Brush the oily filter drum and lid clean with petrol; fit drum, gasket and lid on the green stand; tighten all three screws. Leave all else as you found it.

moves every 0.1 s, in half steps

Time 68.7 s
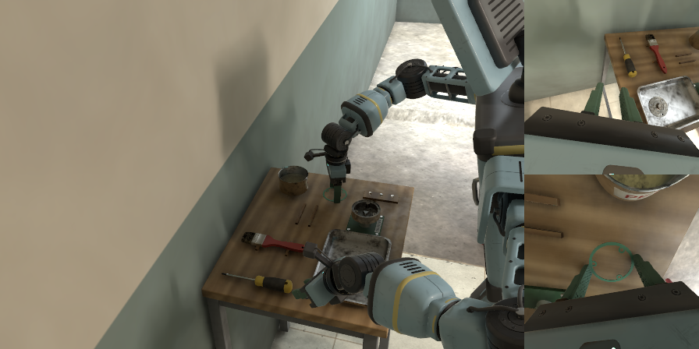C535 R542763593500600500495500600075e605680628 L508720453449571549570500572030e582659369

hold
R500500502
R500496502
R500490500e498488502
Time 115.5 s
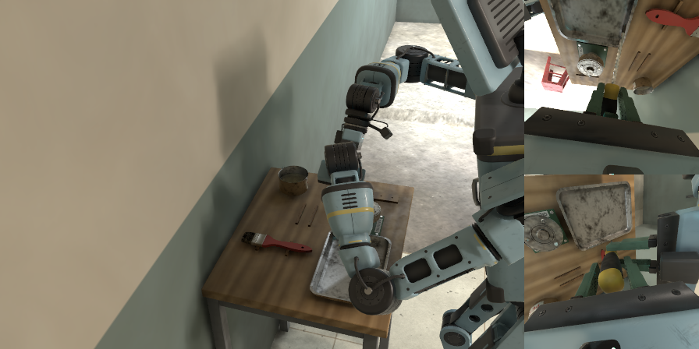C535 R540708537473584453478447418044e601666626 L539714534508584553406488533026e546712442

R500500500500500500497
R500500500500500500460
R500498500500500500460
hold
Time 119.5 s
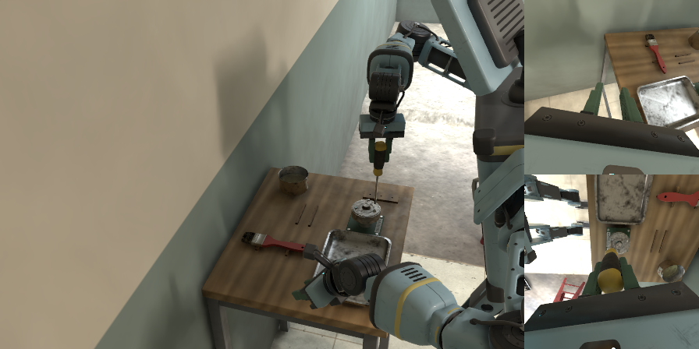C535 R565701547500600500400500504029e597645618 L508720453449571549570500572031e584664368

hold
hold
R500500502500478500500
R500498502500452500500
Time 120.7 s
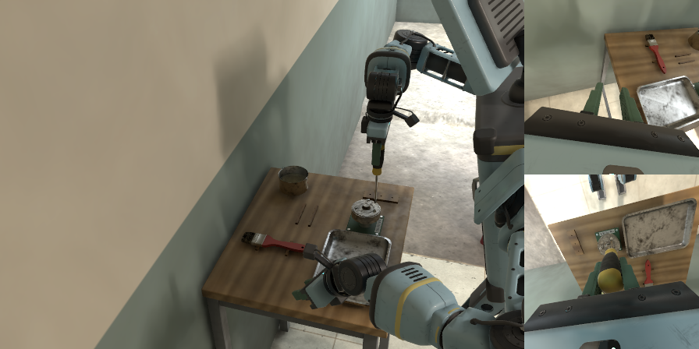C535 R564701547500600500478500402029e595652618 L508720453449571549570499572031e584665368

R499500496500420500500
R501500496502440500500
R500500498500462500500
R500500500500478500500
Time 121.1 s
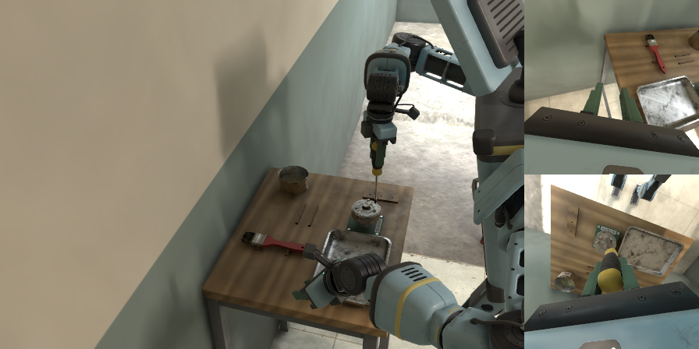C535 R564701547500600500522500402029e594653618 L508720453449571549570499572031e584664368

R500500502500490500500
R500500500
hold
hold
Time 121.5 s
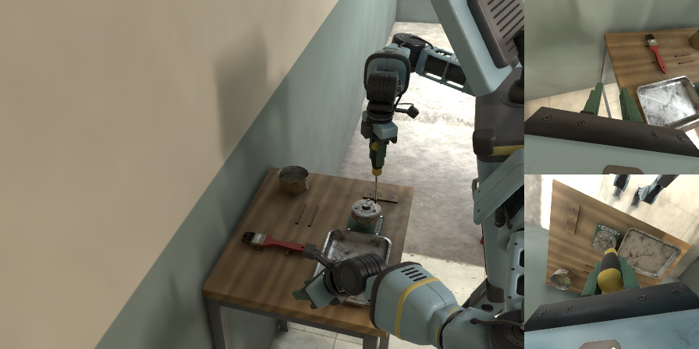C535 R564701547500600500529500404029e594654618 L508720453449571549570499572031e584664368

hold
R500506502500524500500
R500514502500550500500
R501522504500568500500
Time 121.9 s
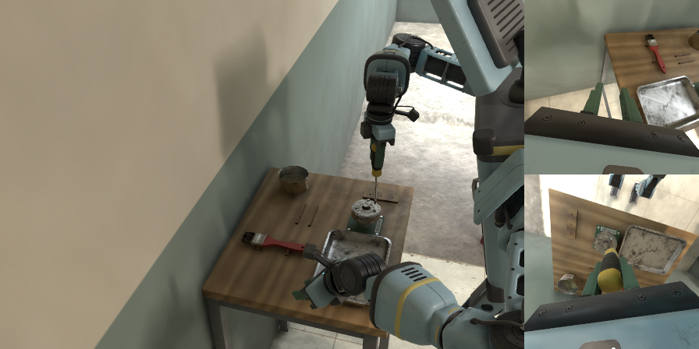C535 R564703547500600500511500401029e594654618 L508720453449571549570499572031e584664368

R501526504500574500500e505500505
R500524502498550500500
R500518500
R500514500500502500500
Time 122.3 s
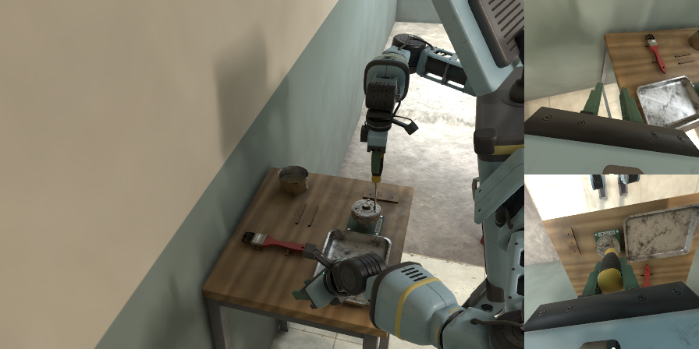C535 R564707547500600499476500403029e595655619 L508720453449571549570499572031e584665368

R500508500
hold
R500506500500500500500
hold
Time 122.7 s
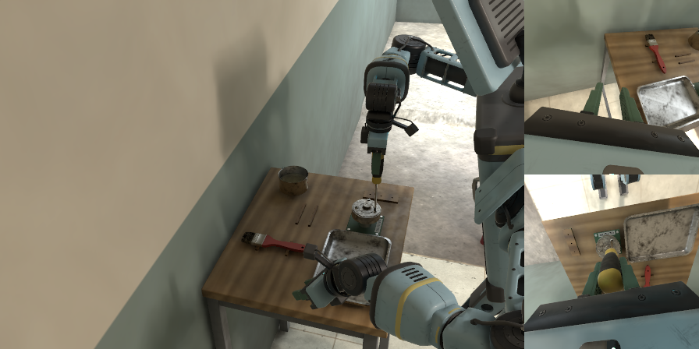C535 R564708547500600500475500403029e595655618 L508720453449571549570499572031e584665368

hold
R499504504500546500500
R501504504500594500500
R503504505500612500500e504486503
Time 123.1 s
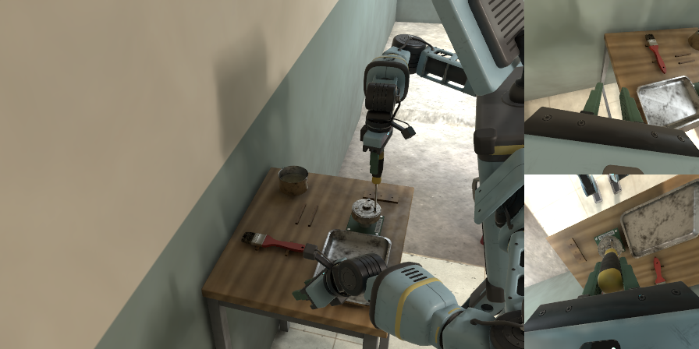C535 R564708548501600499445500416029e595655619 L508720453450571549570499572031e584665368

R506504503500614500500
R504502503500614500500
R504502501500614500500
R504504499500616500500
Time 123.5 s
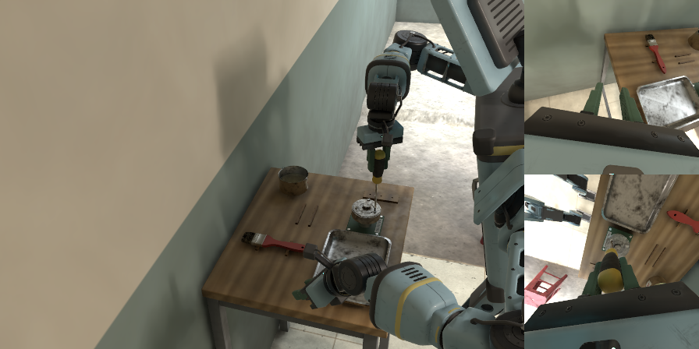C535 R565708548501600500403500475029e596652619 L508720453449571549570499572031e584664368

R505504497500614502500e502482498
R505502497500612502500
R503502496500614500500
R501502496498614500500
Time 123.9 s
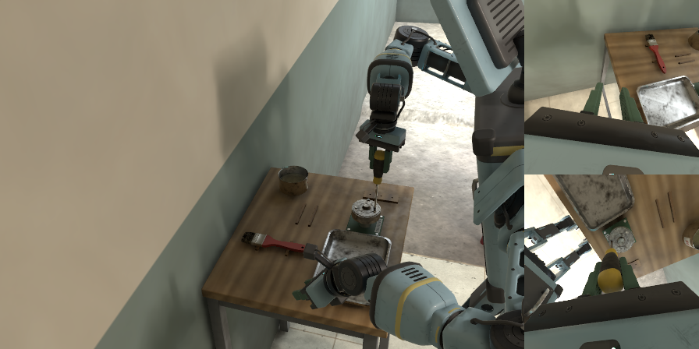C535 R566708547500600500423500564029e596649619 L508720453449571549570499572031e584664368

R501502496498614500500
R501502494500614502500e501480494
R499504494500614500500
R497504493500614500500
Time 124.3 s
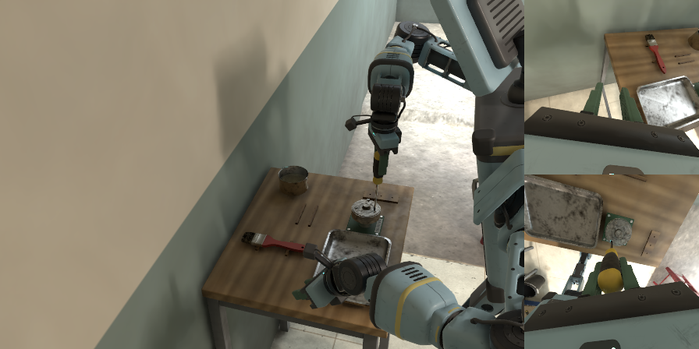C535 R566708546500600500497500600029e596646618 L508720453449571549570499572031e584664368

R497504495500614500500
R496502497500614502500e501478490
R494502497500614502500
R494504497500614500500
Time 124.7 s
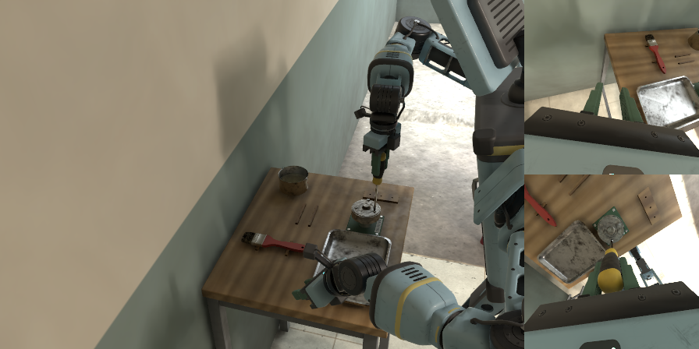C535 R566708546500600500573500568029e596642616 L508720453449571550570499572031e584664368

R494504499498606500500
R496502499500566500500
R498502500500524500500
hold
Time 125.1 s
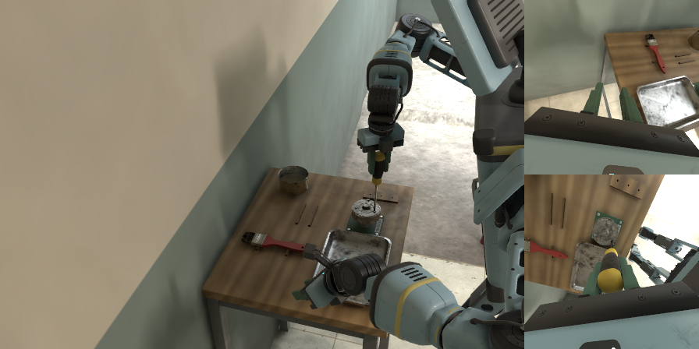C535 R565709545500600500597500524029e596640615 L508720453450571549570499572031e584664368

hold
R500494500
R500488500500490500500
R502490500500450500500e504498503
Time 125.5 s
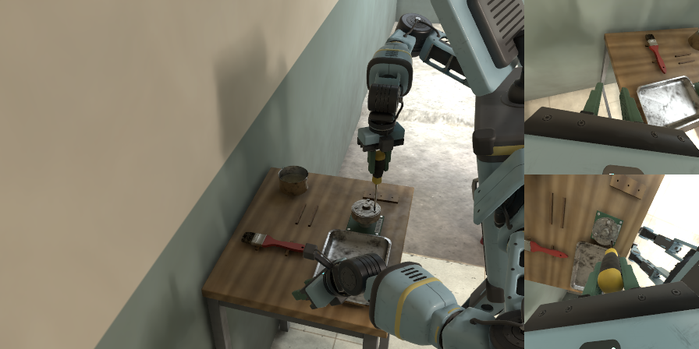C535 R565708545500600500597500524029e596639615 L508720453450571549570499572031e584664368

R504496501500408500500e501508506
R506500503500388500500
R505500505500384500500
R503498505500384500500
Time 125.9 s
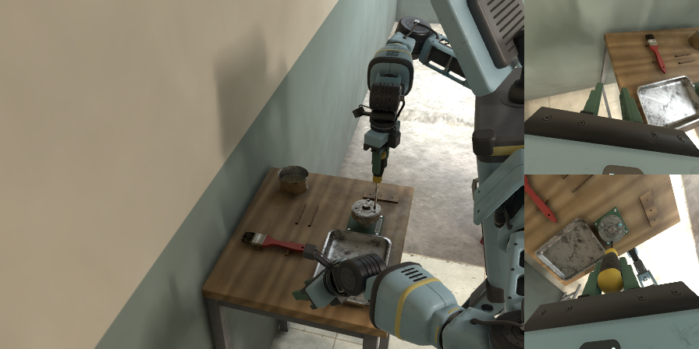C535 R566707546500600500552500586029e596643617 L508720453449571549570499572031e584664368

R503500505500384500500e501516506
R501500504500384500500
R499498504500384502500
R499502506500382500500
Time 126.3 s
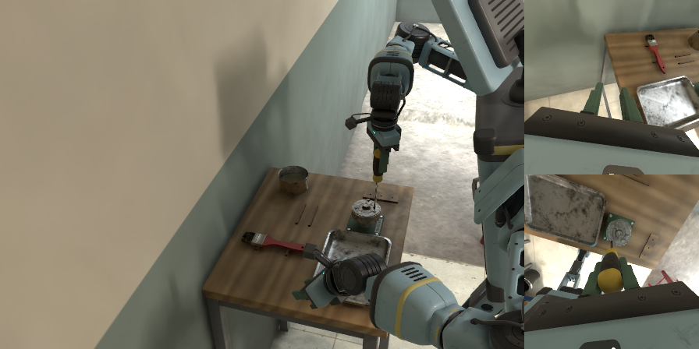C535 R566707547500600500479500598029e596647618 L508720453449571549570499572031e584664368

R499500506502382500500e499512504
R497500506502384500500
R495500503500384500500
R495500503500382500500e499514504
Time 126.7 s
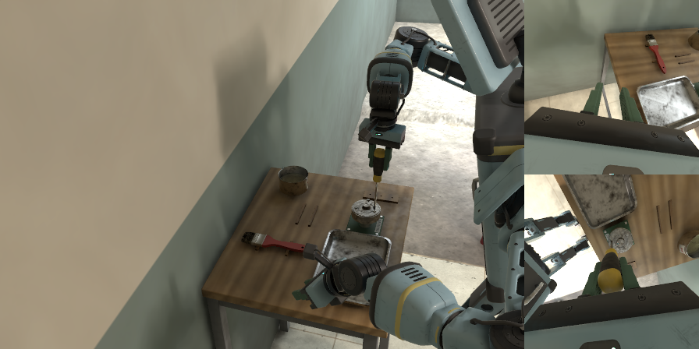C535 R566707548500600500407500537029e596651619 L508720453449571549570499572031e584664368

R495500503500382500500
R494498501500384500500
R494500499500384500500
R494500497502382500500e495510495
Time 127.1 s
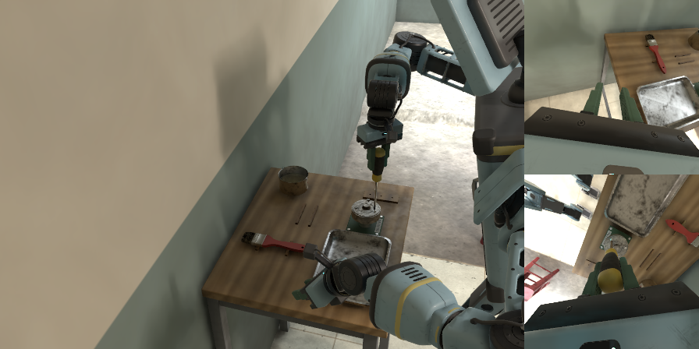C535 R565707548500600499412500452029e596654619 L508720453449571549570499572031e584664368

R496500497502382500500
R497500495500382500500
R497502495500384498500e494510497
R497502495502384500500
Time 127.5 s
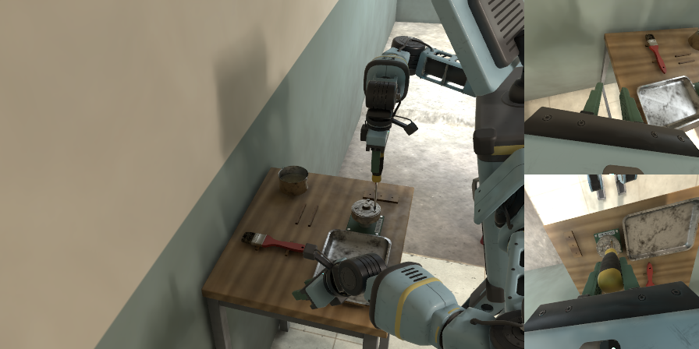C535 R564707547500600500480500402029e594656618 L508720453450571549570499572031e584665368

R499502496502390500500
R501506496500430500500
R500510498500482500500
R502508502500544500500
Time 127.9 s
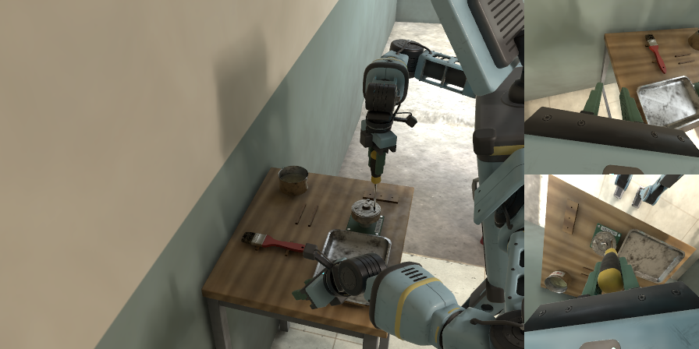C535 R563708547500600500530500405029e594658618 L508720453449571549570499572031e584664368

R501502504500592500500e505490505
R501502506498614500500
R503502505498618500500
R504502503500616500500e503488505
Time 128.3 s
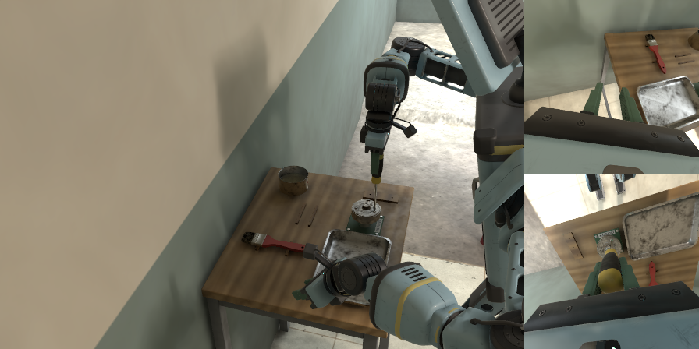C535 R564709548500600500456500410029e595657619 L508720453449571549570499572031e584664368

R506502503500616500500
R506502501498618500500
R506502501498618500500
R504502499498618500500e504484501
